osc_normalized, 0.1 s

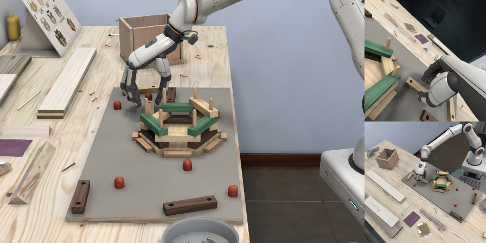R 610 -382 60, 1 0 -100, 100 -6 1, 39, tips 22 36 176, 30 97 178, 6 97 178, -18 98 172, -39 101 155. Base. Camera 829 1246 736, -18 -89 -42, -98 20 -1

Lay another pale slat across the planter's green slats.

[0.003, 0.003, -0.056, 0.001, 0.014, -0.017, 0.53, -0.001, 0.033, 0.000, 0.000, -0.036, 0.000, 0.000, -0.032, -0.001, 0.000, -0.027, 0.000, 0.000, -0.040, 0.000, 0.000, 0.000, 0.000]
